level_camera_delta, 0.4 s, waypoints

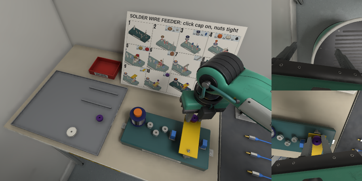R 170 466 234, 0 100 1, 100 0 4, 26. L -438 1001 20, 4 99 15, 91 2 -41, 110. Camera 1434, -3 80 60, 100 3 0

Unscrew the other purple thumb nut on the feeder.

R499500498499483500474 L500500500500500500500
